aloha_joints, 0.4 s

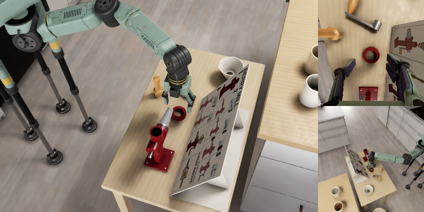R joints -45 108 99 59 70 91 -125, 852 171 75, 0 0 -100, 93 38 0, 81. Torso joints 596. Base. Camera 1354 -426 1178, -41 40 -82, 75 65 -5
[-0.786, 1.882, 1.730, 1.033, 1.224, 1.596, -2.187, 0.67, 0.596, 0.000, 0.000, 0.000]

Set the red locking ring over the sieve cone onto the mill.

[-0.795, 1.864, 1.739, 1.056, 1.236, 1.570, -2.197, 0.67, 0.596, 0.000, 0.000, 0.000]
